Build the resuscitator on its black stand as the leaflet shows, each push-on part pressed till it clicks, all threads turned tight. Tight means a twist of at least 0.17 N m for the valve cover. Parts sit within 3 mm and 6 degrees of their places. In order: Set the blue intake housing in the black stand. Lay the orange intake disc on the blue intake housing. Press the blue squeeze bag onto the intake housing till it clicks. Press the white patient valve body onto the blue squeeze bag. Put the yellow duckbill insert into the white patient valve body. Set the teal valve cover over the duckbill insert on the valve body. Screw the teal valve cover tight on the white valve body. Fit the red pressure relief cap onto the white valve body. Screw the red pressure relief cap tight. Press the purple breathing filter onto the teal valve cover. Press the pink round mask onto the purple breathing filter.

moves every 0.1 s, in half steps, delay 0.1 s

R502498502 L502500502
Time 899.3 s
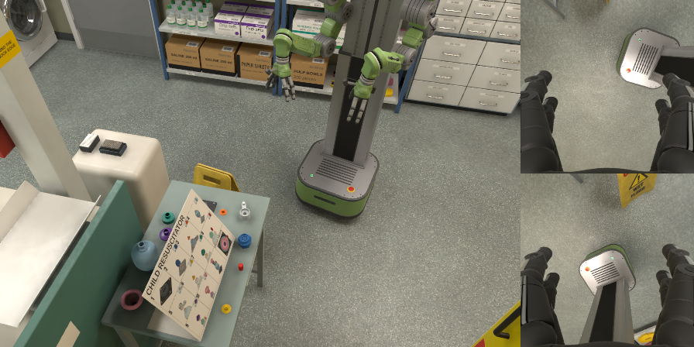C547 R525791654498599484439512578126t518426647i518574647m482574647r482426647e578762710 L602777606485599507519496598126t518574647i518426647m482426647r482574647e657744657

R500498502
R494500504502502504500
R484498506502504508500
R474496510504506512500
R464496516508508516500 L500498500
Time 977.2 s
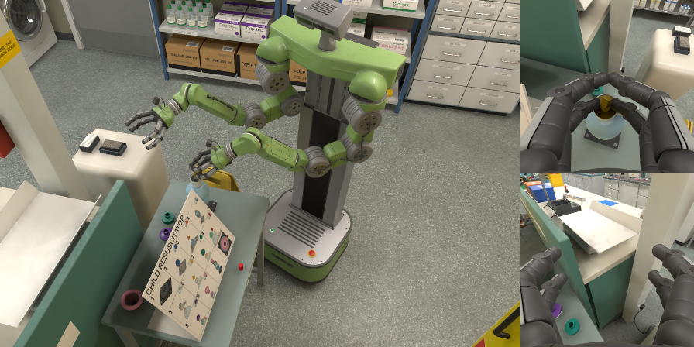C547 R390753536427528438435500576108t518438646i518562647m482562647r482438647e494781597 L439779518415553495495500600000t519508646i518495646m482485646r482511646e555788537

hold
hold
hold
hold
hold
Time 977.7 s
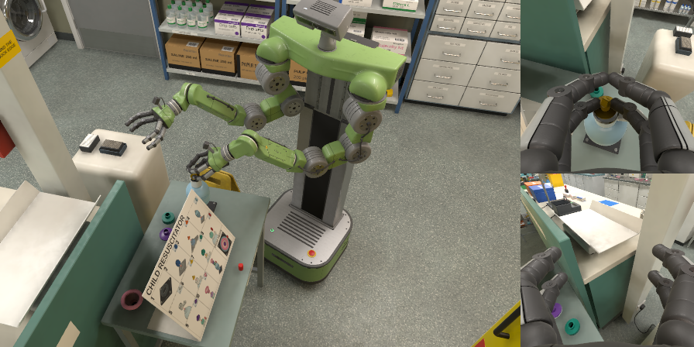C547 R390753536427528438435500576108t518438646i518562647m482562647r482438647e494781597 L438780517415553495495500600000t519508646i518495646m482485646r482511646e555788537

L504506502500500502500
L506512502
L506514502502500502500
L504514500
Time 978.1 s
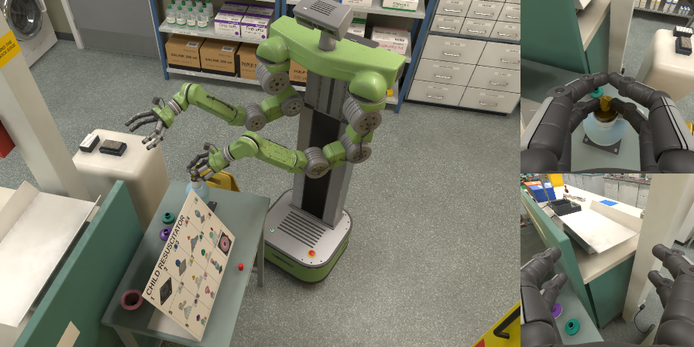C547 R390753536427528438435500576108t518438646i518562647m482562647r482438647e494781597 L438783517415552496495500600000t519508646i518495646m482485646r482511646e556789537

L502514500
L502510500
hold
L504500500
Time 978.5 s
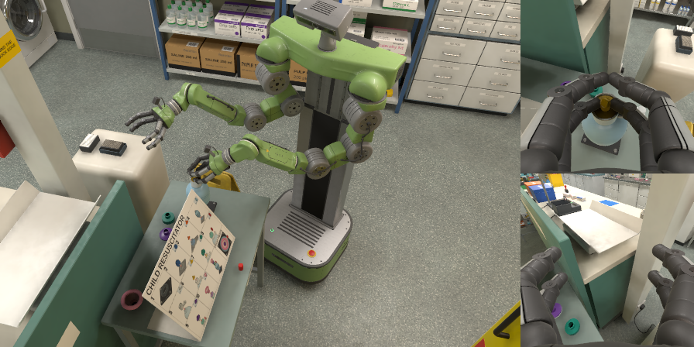C547 R390753536427528438435500576108t518438646i518562647m482562647r482438647e494781597 L438785517415552496495499600000t519508646i518495646m482485646r482511646e557790537

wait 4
L502498500t500499500i500502499m500504499r500496499
Lt500504500i500495499m500500499r500501499
L502494500t500510500i500488500m500497500r500507500
L502492500t500511500i500486500m500495500r500509500
Li500489501r500509500
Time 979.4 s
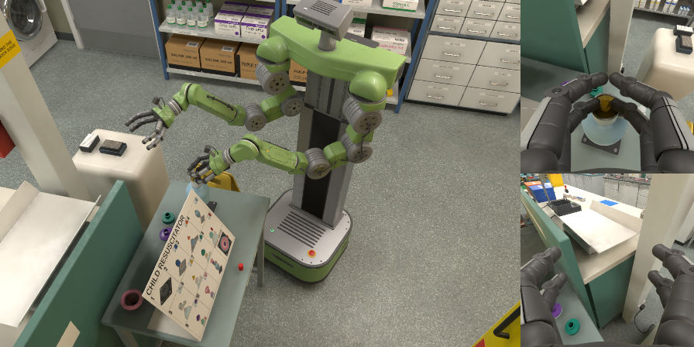C547 R390753536427528438435500576108t518438646i518562647m482562647r482438647e494781597 L438785517415552496495499600009t519514646i518489646m482484646r482514646e557790537

L504496502r500505501
Lr500501500
hold
L502496500
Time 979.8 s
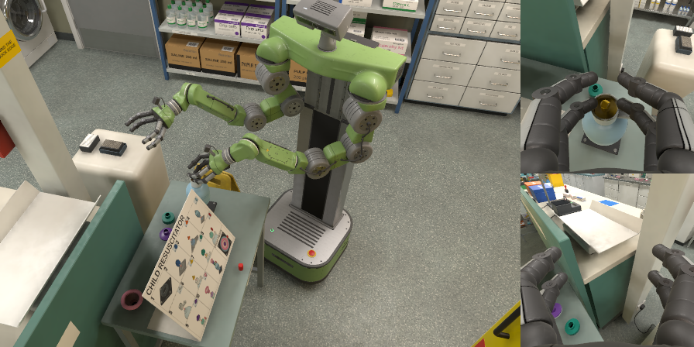C547 R390753536427528438435500576108t518438646i518562647m482562647r482438647e494781597 L438784518415552496495499600023t519519646i518481646m482480646r482520647e557790537

L502486498
L504476496t500498500i500502500m500503500r500497500
L504474498t500496500i500504500m500505500r500495500
L504478500
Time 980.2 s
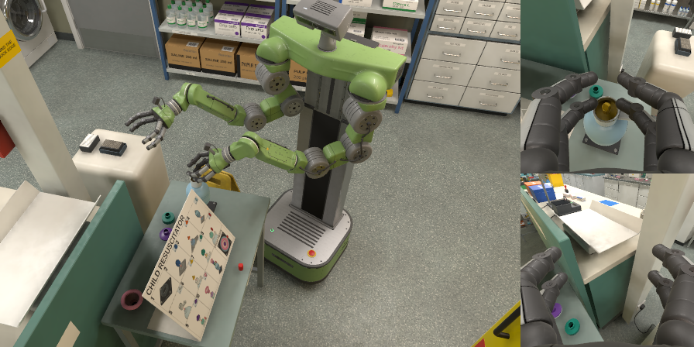C547 R390753536427528438435500576108t518438646i518562647m482562647r482438647e494781597 L438781517415552496495499600020t519518646i518482646m482482647r482518646e555789537

L502484500t500496500i500504500m500505500r500495500
L502490500t500496500i500504500m500505500r500495500
Lt500496500i500504500m500505500r500495500
L504502500t500496500i500504500m500505500r500495500
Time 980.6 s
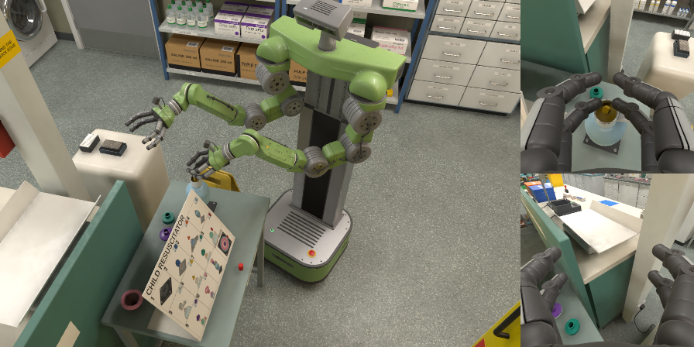C547 R390753536427528438435500576108t518438646i518562647m482562647r482438647e494781597 L438778517415552496495499600010t519513646i518486646m482488647r482512647e555787536

L504506500t500496500i500504500m500505500r500495500
L504510500t500496500i500504500m500505500r500495500
L502510502t500496500i500504500m500505500r500495500
L502512502t500496500i500505500m500504500r500496500
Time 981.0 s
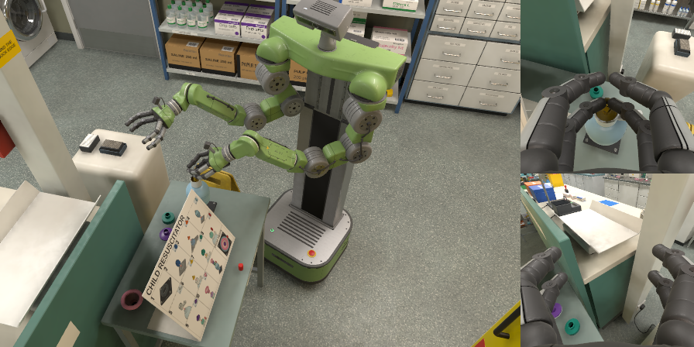C547 R390753536427528438435500576108t518438646i518562647m482562647r482438647e494781597 L438781517415552496495499600001t519508646i518491646m482493647r482507647e555788537

L502510500t500496500i500505500
L504508500
Lt500502501i500499500m500498500r500502500
L502502500t500511501i500490500m500490500r500510500
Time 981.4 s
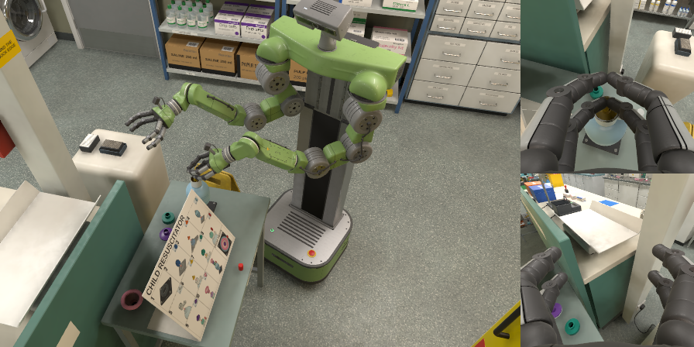C547 R390753536427528438435500576108t518438646i518562647m482562647r482438647e494781597 L439782517414552496495500600000t519506647i518493647m482493647r482507647e556789537

L502494500t500516499i500485499m500485499r500515499
L502486500t500514499m500484499r500515499
L502486500m500490499r500510499
Li500496500r500504500
